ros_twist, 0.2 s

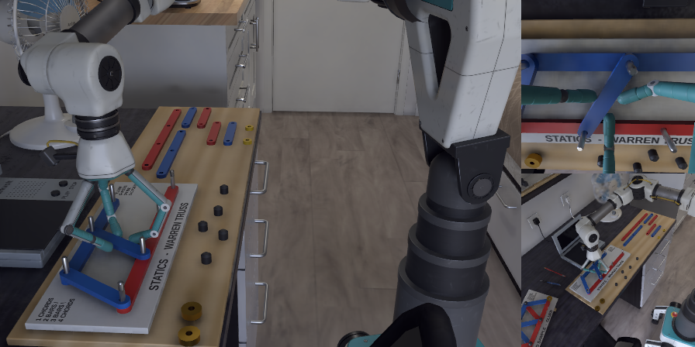R 572 20 11, -5 4 -100, -70 -72 0, 28, tips 0 -22 167, 16 11 167, -16 11 167. Base. Camera 495 778 513, -16 -88 -44, -98 19 0

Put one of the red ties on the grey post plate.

twist: {linear: {x: 0.000, y: -0.003, z: 0.054}, angular: {x: 0.00, y: 0.00, z: 0.00}}
gripper: {position: 0.031}
thumb: {thumb_x: 0.000, thumb_y: 0.000, thumb_z: 0.000}
index: {index_x: 0.000, index_y: 0.000, index_z: 0.000}
middle: {middle_x: 0.000, middle_y: 0.000, middle_z: 0.000}
cmd_vel: {linear: {x: 0.000, y: 0.000}, angular: {z: 0.00}}
